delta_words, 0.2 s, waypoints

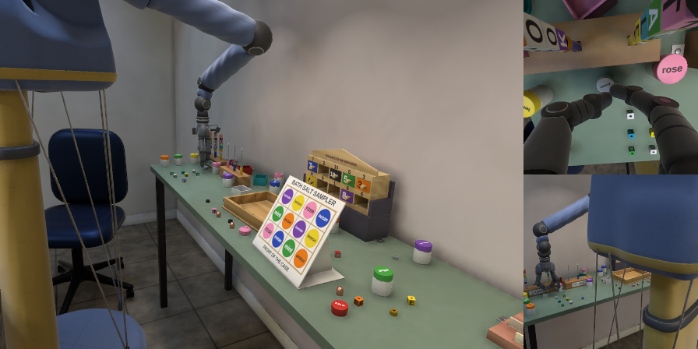R -267 387 1700, 1 100 1, 34 0 -94, 20, tips 0 -9 173, 15 7 173, -15 59 182. Base. Camera 442, 1 26 97, 100 -4 0

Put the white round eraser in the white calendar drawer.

R left 11 up 31 near 23 tipaway 0 open 5t500501500i499499500m500513499 B500500500
